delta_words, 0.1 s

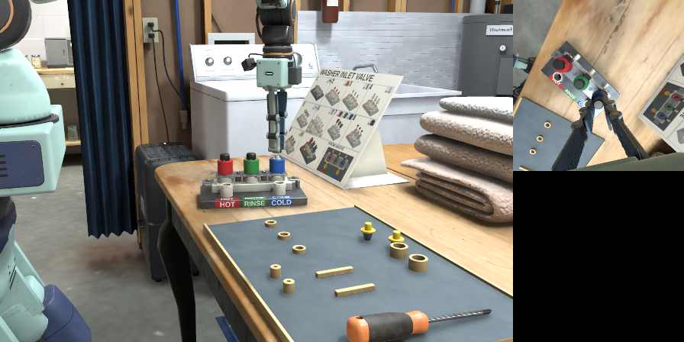R 45 223 1123, 0 100 0, 40 0 92, 21. Camera 1112, 0 25 97, 100 0 0

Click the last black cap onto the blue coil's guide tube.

R down 2 near 1 close 7
